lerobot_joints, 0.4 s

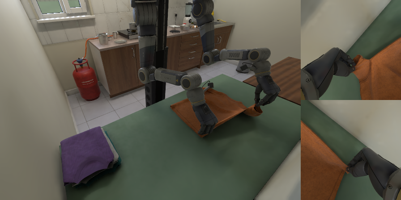R joints 17 11 -22 91 -2 -63 11, 529 -192 853, 3 0 -100, 100 -8 3, 0, tips 16 38 125, 17 51 125, 4 46 125, -13 47 121, -27 49 109. L joints 5 30 -16 78 13 -68 -8, 599 114 911, 3 -1 -100, -95 32 -3, 0, tips 16 -40 124, 24 -51 126, 3 -47 126, -13 -47 122, -28 -49 110. Torso joints 658. Base. Camera 733 -627 1354, -66 44 -61, 57 82 -2
{"right_j1.pos": 16.7, "right_j2.pos": 11.3, "right_j3.pos": -21.7, "right_j4.pos": 90.7, "right_j5.pos": -2.4, "right_j6.pos": -62.7, "right_j7.pos": 11.0, "right_grip.pos": 0, "right_thumb_x.pos": 15.8, "right_thumb_y.pos": 38.2, "right_thumb_z.pos": 124.5, "right_index_x.pos": 16.9, "right_index_y.pos": 50.8, "right_index_z.pos": 125.4, "right_middle_x.pos": 4.5, "right_middle_y.pos": 45.9, "right_middle_z.pos": 125.3, "right_ring_x.pos": -12.7, "right_ring_y.pos": 46.7, "right_ring_z.pos": 121.5, "right_little_x.pos": -27.2, "right_little_y.pos": 48.9, "right_little_z.pos": 109.1, "left_j1.pos": 4.6, "left_j2.pos": 30.0, "left_j3.pos": -15.9, "left_j4.pos": 78.2, "left_j5.pos": 13.0, "left_j6.pos": -68.2, "left_j7.pos": -7.6, "left_grip.pos": 0, "left_thumb_x.pos": 16.1, "left_thumb_y.pos": -39.9, "left_thumb_z.pos": 124.3, "left_index_x.pos": 23.8, "left_index_y.pos": -51.1, "left_index_z.pos": 125.8, "left_middle_x.pos": 3.2, "left_middle_y.pos": -46.7, "left_middle_z.pos": 125.5, "left_ring_x.pos": -12.9, "left_ring_y.pos": -47.3, "left_ring_z.pos": 122.0, "left_little_x.pos": -28.0, "left_little_y.pos": -48.5, "left_little_z.pos": 109.5, "t1.pos": 657.8, "forward.pos": 0.0, "left.pos": 0.0, "turn_left.pos": 0.0}

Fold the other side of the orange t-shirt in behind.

{"right_j1.pos": 17.2, "right_j2.pos": 7.8, "right_j3.pos": -21.6, "right_j4.pos": 93.6, "right_j5.pos": -3.7, "right_j6.pos": -60.1, "right_j7.pos": 10.4, "right_grip.pos": 1, "right_thumb_x.pos": 17.8, "right_thumb_y.pos": 62.2, "right_thumb_z.pos": 114.4, "right_index_x.pos": 19.2, "right_index_y.pos": 36.0, "right_index_z.pos": 119.9, "right_middle_x.pos": 4.7, "right_middle_y.pos": 39.8, "right_middle_z.pos": 121.5, "right_ring_x.pos": -12.7, "right_ring_y.pos": 47.5, "right_ring_z.pos": 121.4, "right_little_x.pos": -27.1, "right_little_y.pos": 49.8, "right_little_z.pos": 109.0, "left_j1.pos": 3.3, "left_j2.pos": 22.1, "left_j3.pos": -16.0, "left_j4.pos": 89.3, "left_j5.pos": 5.3, "left_j6.pos": -69.2, "left_j7.pos": 1.6, "left_grip.pos": 0, "left_thumb_x.pos": 17.4, "left_thumb_y.pos": -62.2, "left_thumb_z.pos": 114.8, "left_index_x.pos": 19.9, "left_index_y.pos": -38.3, "left_index_z.pos": 120.0, "left_middle_x.pos": 4.8, "left_middle_y.pos": -40.7, "left_middle_z.pos": 122.1, "left_ring_x.pos": -12.9, "left_ring_y.pos": -47.7, "left_ring_z.pos": 122.0, "left_little_x.pos": -27.9, "left_little_y.pos": -49.4, "left_little_z.pos": 109.5, "t1.pos": 657.8, "forward.pos": 0.0, "left.pos": 0.0, "turn_left.pos": 0.0}
